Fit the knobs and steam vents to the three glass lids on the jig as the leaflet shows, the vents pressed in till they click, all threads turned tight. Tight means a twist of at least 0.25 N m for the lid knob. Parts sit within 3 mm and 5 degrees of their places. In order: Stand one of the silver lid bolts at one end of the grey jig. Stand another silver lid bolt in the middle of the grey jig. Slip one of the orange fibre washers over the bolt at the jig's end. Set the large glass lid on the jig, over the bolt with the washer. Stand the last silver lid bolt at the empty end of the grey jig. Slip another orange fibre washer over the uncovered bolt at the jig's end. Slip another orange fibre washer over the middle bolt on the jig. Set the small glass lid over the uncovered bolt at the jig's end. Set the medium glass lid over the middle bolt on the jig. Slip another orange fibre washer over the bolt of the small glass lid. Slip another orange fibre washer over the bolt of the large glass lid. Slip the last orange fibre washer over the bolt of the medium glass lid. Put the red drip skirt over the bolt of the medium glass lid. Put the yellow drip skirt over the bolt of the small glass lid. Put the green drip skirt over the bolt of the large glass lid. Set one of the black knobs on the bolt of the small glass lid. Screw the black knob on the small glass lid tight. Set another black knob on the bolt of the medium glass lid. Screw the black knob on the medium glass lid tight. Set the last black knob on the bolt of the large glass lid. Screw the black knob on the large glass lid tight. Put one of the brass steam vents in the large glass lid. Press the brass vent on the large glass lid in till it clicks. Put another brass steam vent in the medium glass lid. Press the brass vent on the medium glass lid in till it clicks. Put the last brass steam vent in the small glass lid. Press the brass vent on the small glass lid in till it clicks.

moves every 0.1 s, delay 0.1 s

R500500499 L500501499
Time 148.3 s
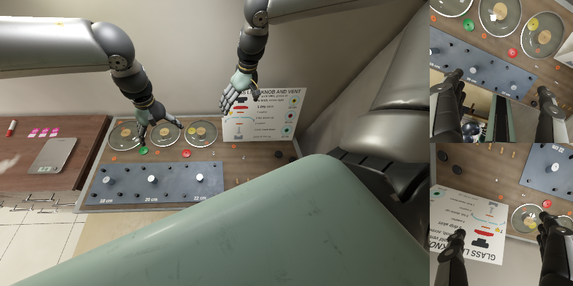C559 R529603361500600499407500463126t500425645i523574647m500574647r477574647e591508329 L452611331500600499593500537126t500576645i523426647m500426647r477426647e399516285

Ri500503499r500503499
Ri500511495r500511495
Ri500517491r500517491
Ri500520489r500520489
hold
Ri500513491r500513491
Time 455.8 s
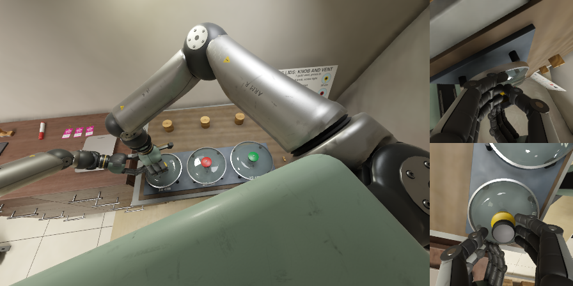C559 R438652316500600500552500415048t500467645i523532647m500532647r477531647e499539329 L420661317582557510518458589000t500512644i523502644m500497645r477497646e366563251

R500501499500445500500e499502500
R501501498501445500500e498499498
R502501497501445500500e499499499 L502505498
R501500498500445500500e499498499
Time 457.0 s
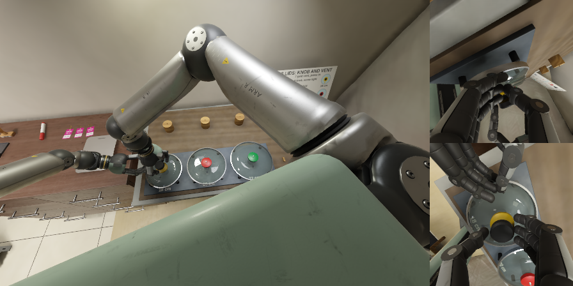C559 R439653315500600501512499599042t500469645i523529647m500529647r477528647e499539328 L420662317582557510518459589000t500512644i523502644m500497645r477497646e366563251

R501500499500489500500t500505500i500495500m500500499r500495500
Rt500501500i500499500m500497499r500499500
R501501500t500509497i500498499m500491498r500495499 L502504498
Rt500517494i500493498m500486497r500492498
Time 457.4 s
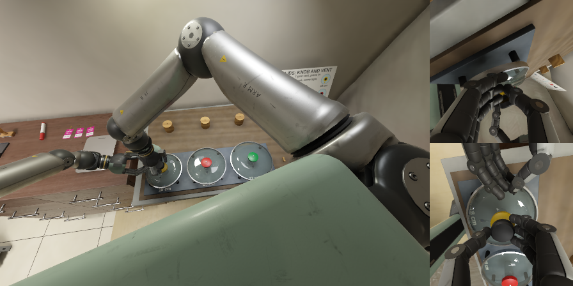C559 R439653315501600500493500600039t500473645i523523647m500529647r477523647e498536327 L420662317582557510519458589000t500512644i523502644m500497645r477497646e366564252

Rt500524490i500489496m500483495r500488496
Rt500522491i500491497m500482495r500491497
R501500500500502501500t500522491i500490497m500479494r500494498
R501500500500506501500t500521492r500496499
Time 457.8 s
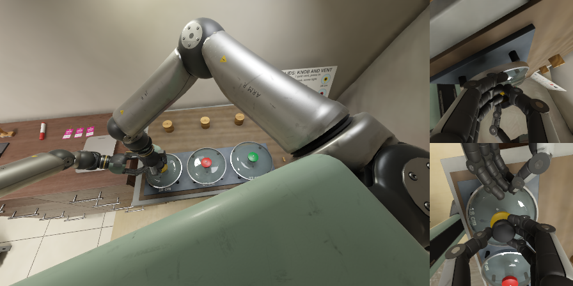C559 R439654315500600500493500600035t500477644i523520646m500529647r477515644e498536327 L420662317582557510519458589000t500512644i523502644m500497645r477497646e366563252

R501500500500512500500
R500500500500527500500r500497499
R500500500500544500500
R500500500500553500500
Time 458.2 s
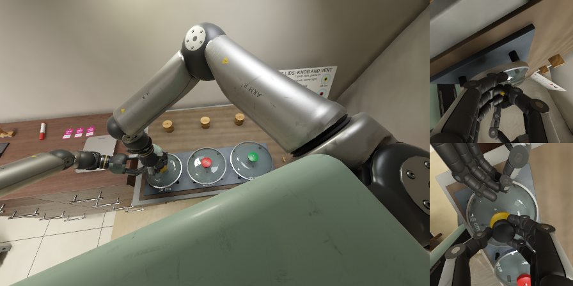C559 R439653315500600500524500597035t500477644i523519646m500529647r477515644e499538328 L420662317582557510519458589000t500512644i523502644m500497645r477497646e366563252

R500500501500555500500 L503505498
R500500501500555501500
R500500501500555501500 L502504498
R500500502500555500500
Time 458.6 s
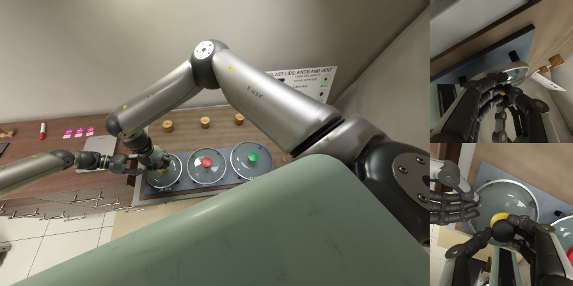C559 R438654315500600500587500548035t500477644i523519646m500529647r477515644e501546331 L420662318582557510519458589000t500512644i523502644m500497645r477497646e366564252

R500500502500554500500
R501500501500554500500e502508501
R501500502500555501500e502504502
R502500502500555501500e501498502
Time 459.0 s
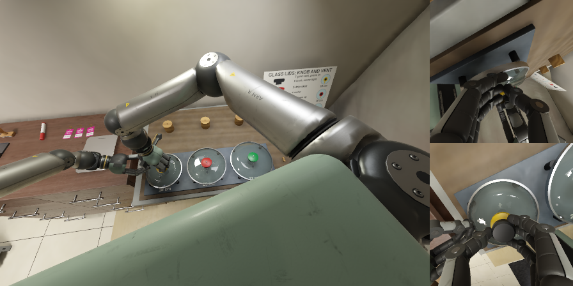C559 R438654316501600500595499469035t500477644i523519646m500529647r477515644e503553332 L420663317582557510519458589000t500512644i523502644m500497645r477497646e366564252

R502500501500555500500e499498500
R502500501500555500500e499499500
R502500501501555501500e501498501
R502500501501555501500e501499501
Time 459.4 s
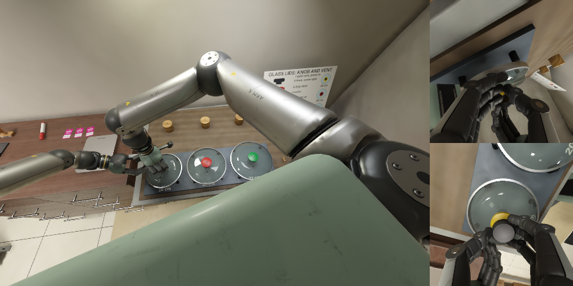C559 R438653316500600500542500409035t500477644i523520646m500530647r477515644e503553332 L420662317582557510519458589000t500512644i523502644m500497645r477497646e366563252

R503500501500555500500e501500501 L502505498
R503500501500555500500e500498500
R503500501500554500500e501500501
R503500500500554500500e502498501 L503504498
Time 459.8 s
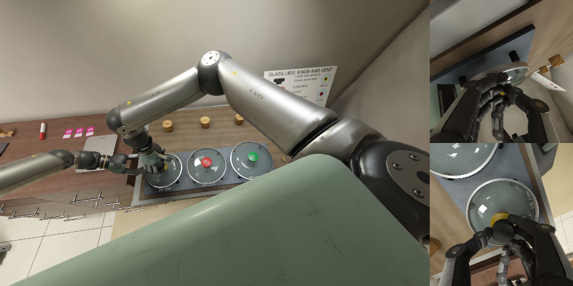C559 R439654316500600500462500407035t500477644i523520646m500530647r477515644e504553333 L420663318582557510519458589000t500512644i523502644m500497645r477497646e366564252

R503500500501555500500e500499500
R503500500501555500500e500498500 Lm500496502
R503500499500555500500e500496500
R503500499500555500500e499498500
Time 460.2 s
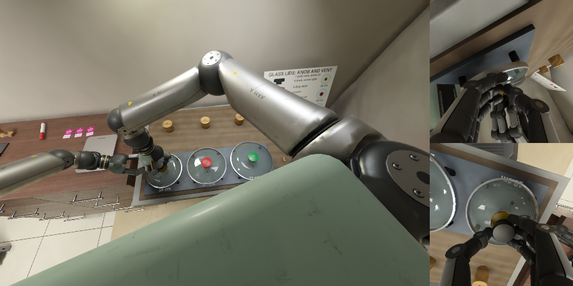C559 R440653316500600500406500465035t500477644i523520646m500530647r477515644e505553333 L420662317582557510518458589000t500512644i523502644m500497645r477497646e366563252

R502500499500555500500e499499500 L503505498
R502500499500555500500e499501500
R501500499500553500500
R501500499500534500500 L503504498
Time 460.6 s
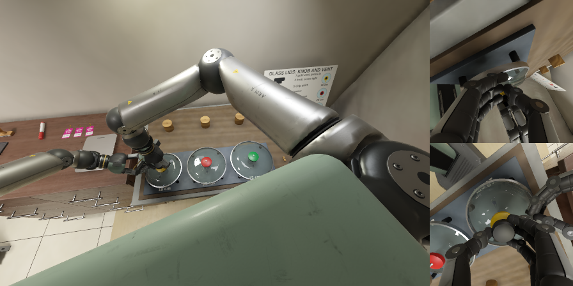C559 R440653316500600500410500544035t500477644i523519646m500529647r477515644e505552334 L420661318582557510518458589000t500512644i523502644m500497644r477497646e366563251

hold
R501500500501502500500
hold
hold
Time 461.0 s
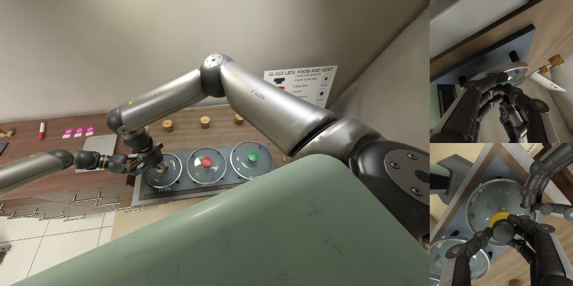C559 R440653315500600500421500562035t500477644i523519646m500529647r477515644e505555333 L420661317582557510518458589000t500512644i523502644m500497644r477497646e366563251

Rt500517494i500492497m500482495r500498499
Rt500506498i500497499m500493499r500499500
R501500500500499500500t500499500i500501500m500501500r500501500
R502500500500498500500
R502500500500496500500i500501500m500501500r500502500
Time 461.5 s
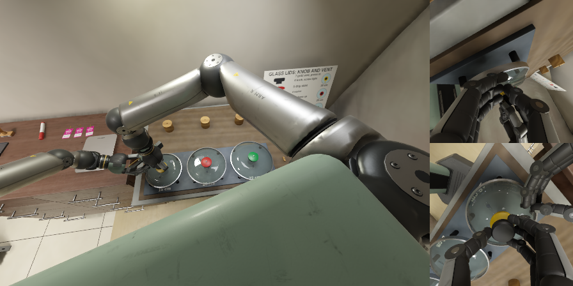C559 R439653315500600500421500561038t500475644i523520646m500530648r477515645e505555333 L420661317582557510518458589000t500512644i523502644m500497644r477497646e366563251

R501501500500491500500t500500499i500501500m500501500
R501501500500473500500t500498500i500503500m500502500r500503500
R501500501500455500500t500493500i500509500m500506499r500511501e496484498
R501500501500447500500t500491500i500512500m500505499r500517501 L502505498
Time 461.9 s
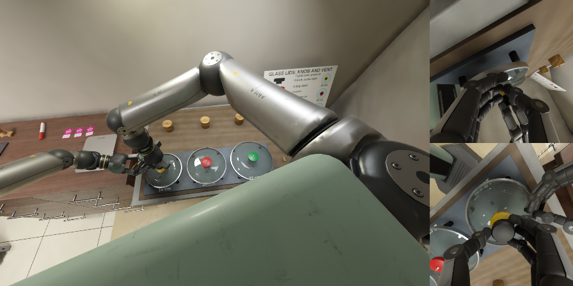C559 R440653315500600500406500535041t500473644i523522646m500532648r477517645e505553333 L420661317582557510518458589000t500512644i523502644m500497644r477497646e366563251

R501500501500446500500i500508500m500502499r500513501
R501501500500445500500t500497500m500499499r500507501e494482495
R500501500500445500500i500500501m500497500 L502504498
R500500501501444500500t500501501m500497500
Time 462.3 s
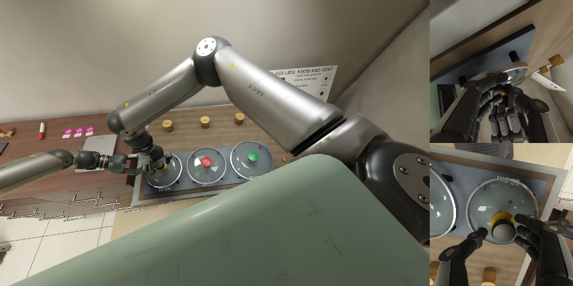C559 R439652316500600500411500455051t500466644i523532646m500535646r477531646e502545332 L420661317582557510519458589000t500512644i523502644m500497644r477497646e366563251

R499500501501445500500m500497501
R500501500500445500500m500498500e495490495
R500501500500445500500e498497498
R500500500500445500500e500502500
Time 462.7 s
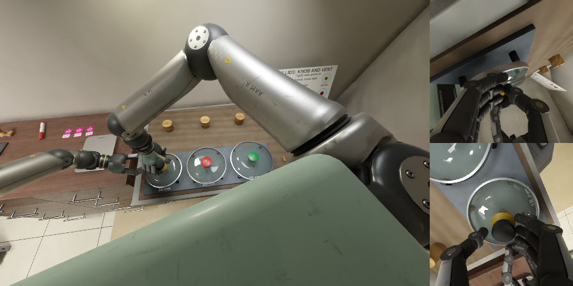C559 R439653317500600500472500404048t500467645i523531647m500532647r477531646e500539329 L420661317582557510518458589000t500512644i523502644m500497645r477497646e366563251

R500500499500445500500e499501499
R500501499501445500500m500499500e498500499
R499501499501445500500e497501498
R500501498500445500500e498499498
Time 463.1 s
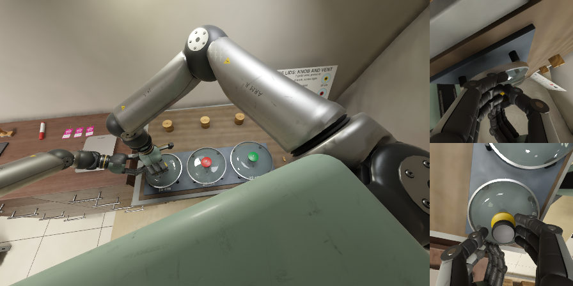C559 R438653316500600500552500414048t500467645i523531647m500532647r477531646e500540329 L420662317582557510519458589000t500512644i523502644m500497645r477497646e366564251

R501501498500444500500e499501499 L502505497
R501500499501444500500e500500500
R501500499501445500500e500502500
R501500498500446500500e499499499 L502504498
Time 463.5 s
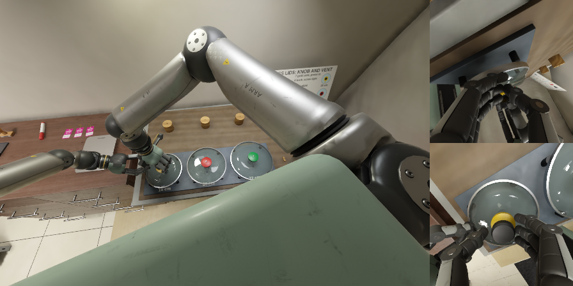C559 R438653316500600501598500481047t500467645i523531647m500532647r477531646e499540329 L420661317582557510519458589000t500512644i523502644m500497644r477497646e366563251

R501500498500445500500e500498500
R502501498500445500500e500500500
R503501498500445500500e499499499
R503500499500445500500e500498500
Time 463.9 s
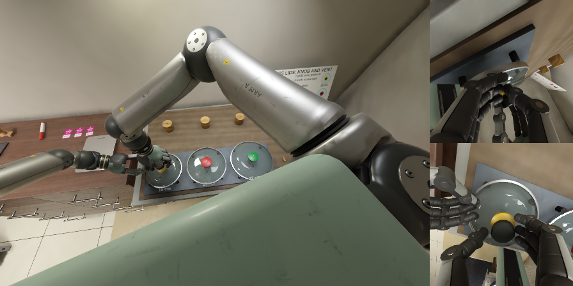C559 R438653315500600500581500559047t500467645i523531647m500532647r477531646e499540329 L420662317582557510519458589000t500512644i523502644m500497645r477497646e366563251

R502501499500444500500t500502500i500498500m500498500r500499501e499497499
R503501499500445500500t500506500i500494500m500495500r500495501
R503500500501449500500t500509500i500491500m500491500r500492500 L502505498
R502500500500469500500t500506500i500494500m500500499
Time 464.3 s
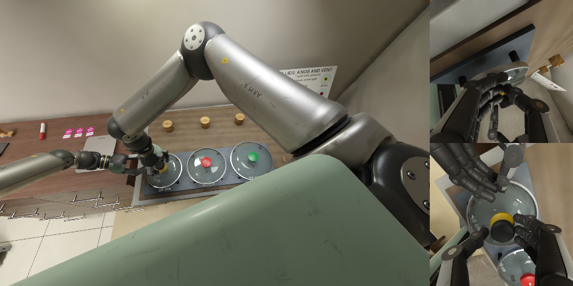C559 R439653315500600500511500599042t500470645i523528647m500530647r477529647e498538328 L420662317582557510519458589000t500512644i523502644m500497645r477497646e366563252

R501501499500489500500t500506500i500494500m500502500r500494500 L502504498
Rt500500499i500496500r500495500
Rt500508498i500496499m500492499r500497499
Rt500516494i500493497m500486497r500494497
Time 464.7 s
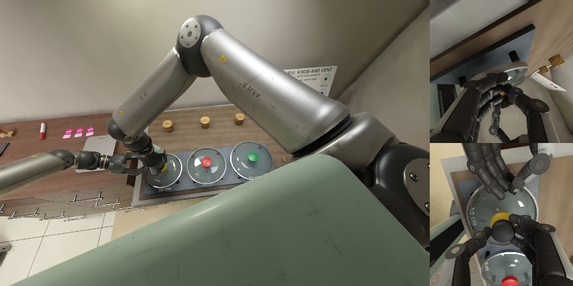C559 R439653315500600500493500600040t500474645i523521647m500531647r477522647e497535326 L420662317582557510519458589000t500512644i523502644m500497645r477497646e366563252

Rt500524491i500490496m500483496r500491496
R501500500500501500500
R501500500500503500500i500491497m500482495
R501500500500506501500m500481495r500494499
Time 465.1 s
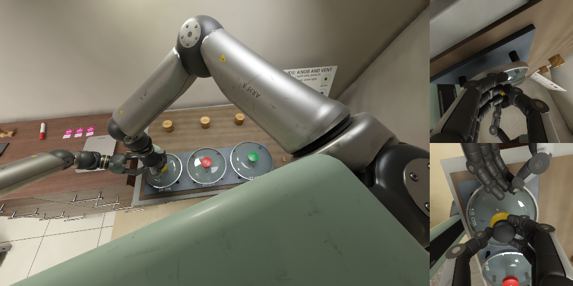C559 R439653315501600500494500600036t500477644i523519645m500530647r477518644e497535326 L420662317582557510519458589000t500512644i523502644m500497645r477497646e366563252

R501500501500514501500
R500500500500531500500
R499500500500547500500
R499501501500553500500
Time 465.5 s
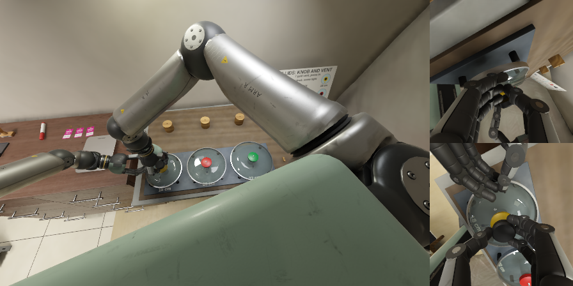C559 R439653315500600500528500596036t500477644i523518645m500530647r477517645e498538328 L420662318582557510519458589000t500512644i523502644m500497645r477497646e366563252

R500501501500554501500
R500500501500555501500
R500501501500555500500
R500501501500554500500
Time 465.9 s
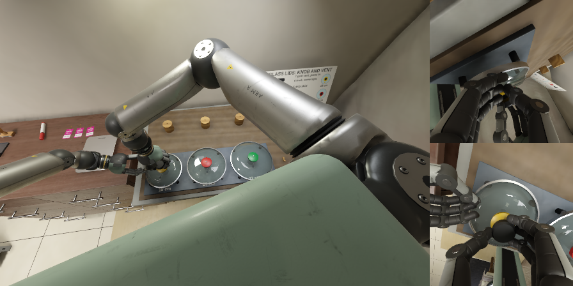C559 R438653315500600500584500554036t500477644i523518645m500530647r477517645e501546331 L420662318582557510519458589000t500512644i523502644m500497645r477497646e366563252

R501500501500554500500
R501500502500554500500 L503505498
R501501502500555500500e503506501
R502501501500554501500e499496501
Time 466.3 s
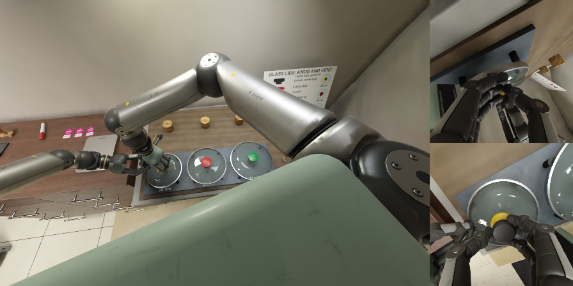C559 R438653316501600500594499465036t500477644i523518645m500530647r477517645e503553332 L420662317582557510519458589000t500512644i523502644m500497644r477497646e366563252

R502500501501554501500e500498501 L502504498
R502501501500554500500e499499500
R502500501500554500500e501499500
R502500501500554500500e501501501
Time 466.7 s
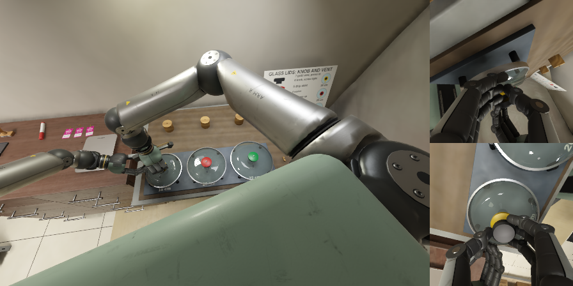C559 R438653316500600500539500408036t500477644i523518645m500530647r477517645e504552333 L420661318582557510519458589000t500512644i523502644m500497644r477497646e366563252

R503501501500555500500e501499501
R503500500501555500500e501499500
R503500500501555500500e501498500
R503501500500555501500e500497501
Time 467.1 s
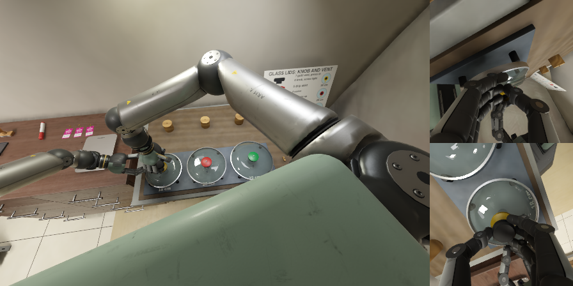C559 R439653316500600500459500409036t500477644i523518645m500530647r477517645e504553333 L420662318582557510518458589000t500512644i523502644m500497645r477497646e366563251

R503500500500554501500e501499502
R502500500500554500500i500493498m500480495r500494498e500499500 L503505498
R502500499500555500500e499501500
R502501499500554500500e498496499
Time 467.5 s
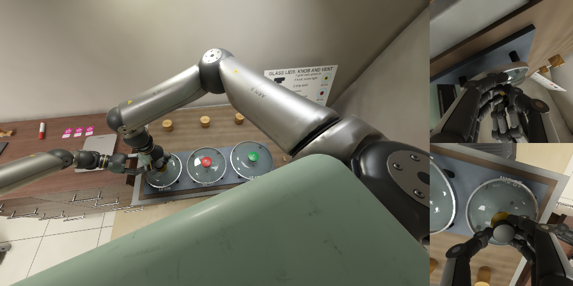C559 R439653316500600500405500468035t500477644i523518645m500530647r477517645e505552333 L420661318582557510518458589000t500512644i523503644m500497644r477497646e366563251

R502500499500555500500e497498499 L503504498
R501501499500555500500e499501499
R501501499500550500500
R501500500500530500500
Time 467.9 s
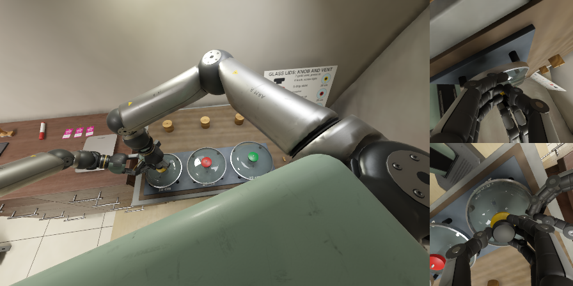C559 R440653315500600500411500546035t500477644i523518645m500530647r477517645e505552333 L420662318582557510518458589000t500512644i523502644m500497644r477497646e366563252

R501500501500510500500
hold
hold
Rt500515495i500495499m500486497r500496498e497495499
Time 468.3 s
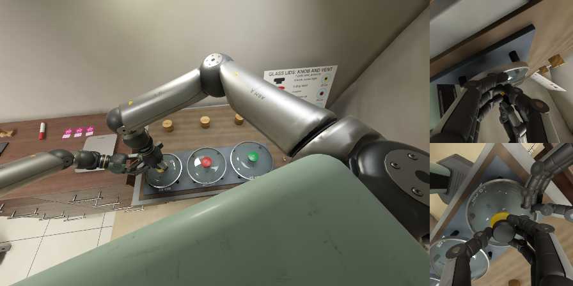C559 R440653315500600500421500561035t500477644i523518645m500530647r477517645e505554333 L420661318582557510518458589000t500512644i523502644m500497644r477497646e366563252

R501501500500499500500t500504499i500499500m500496500r500499500
R501501500500498500500t500499500i500501500m500501500r500501500
hold
R502501501501496500500i500501500m500501500r500501500
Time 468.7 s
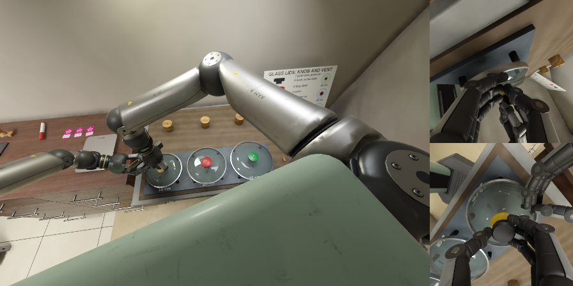C559 R439653315500600500420500560039t500475645i523519646m500531647r477518645e505553333 L420662318582557510518458589000t500512644i523502644m500497644r477497646e366563252

R502501501501490500500t500500499i500502500m500501500r500502500
R502501501500473500500t500497500i500504500m500503500r500504500
R501501501500455500500t500493500i500512501m500506500r500512501
R501500500500446500500t500491500i500513500e494481497
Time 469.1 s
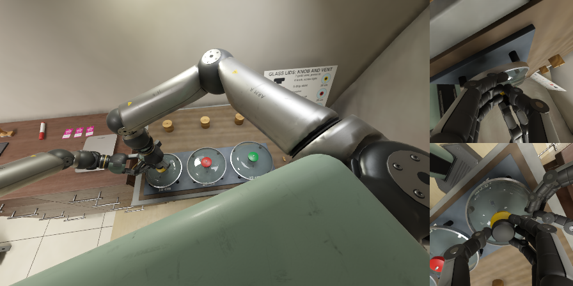C559 R440653316500600500406500535042t500473644i523522646m500533647r477520645e504552333 L420662318582557510518458589000t500512644i523502644m500497644r477497646e366563252

R501500500500445500500t500494500i500509500m500502499r500509501
R500500500500446500500i500503500
R500501500500445500500i500500501m500498500
R500501501500445500500m500497500e492481492
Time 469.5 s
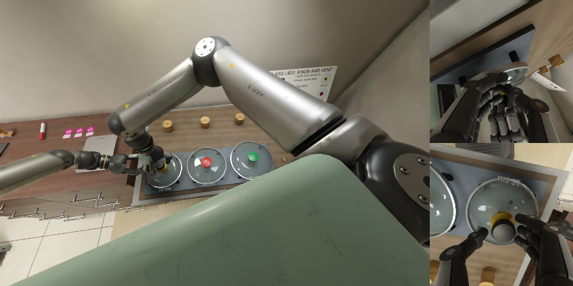C559 R439653316500600500411500454052t500467644i523532646m500536646r477530646e502545332 L420662318582557510518458589000t500512644i523502644m500497644r477497646e366563252

R500500501500445500500m500497500e494488494
R500500500500445500500m500497500e498497498
R499500499500445500500m500497500e498498498
R499501500501445500500m500498500e498498498
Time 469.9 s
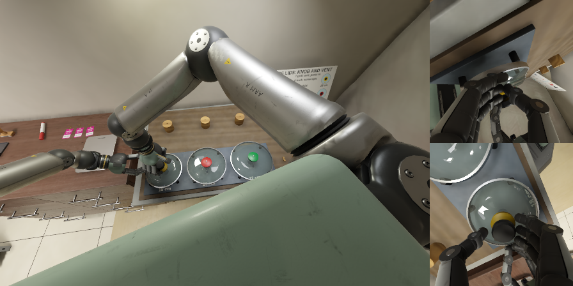C559 R439653316500600500473500404049t500467644i523532647m500533647r477531646e500540330 L420662318582557510518458589000t500512644i523502644m500497644r477497646e366563252

R499500500501445500500e499499499
R500501499500445500500e500500500
R500501499500445500500e500500500
R501500499501445500500e501502501
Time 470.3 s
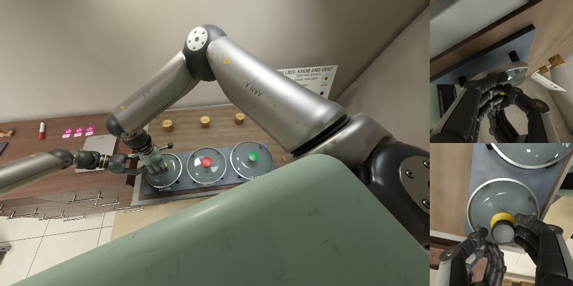C559 R438653316500600500553500415048t500467644i523532647m500532647r477531646e499539329 L420661318582557510518458589000t500512644i523502644m500497644r477497646e366563251

R501500498501445500500e500501500
R501501498500445500500e499499499
R501501498500445500500e499499499
R501500498500445500500e500499500
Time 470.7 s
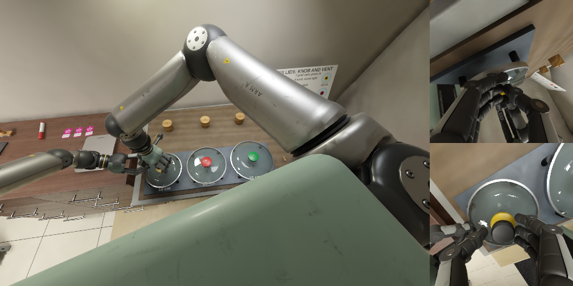C559 R438652316500600500598500482048t500467644i523532647m500532647r477531646e499539329 L420661318582557510518458589000t500512644i523502644m500497644r477497646e366563251

R501500498500446500500e500499500
R502501499501445500500e500499500 Lm500497502
R503501499501445500500e500498500
R503501499500445500500e500499500
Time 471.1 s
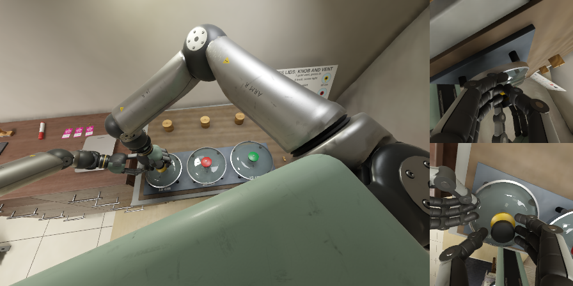C559 R438653315500600501580500560048t500467644i523532647m500532647r477531646e499539329 L420661317582557510518458589000t500512644i523502644m500497644r477497646e366563251

R503501499500445500500t500501501i500498500m500498500r500499501e500499500
R503501499500446500500t500505501i500494500m500495500r500495501
R502500499500449500500t500508500i500491500m500491500r500492500
R502500500500467500500t500511500i500495500m500490500r500494500
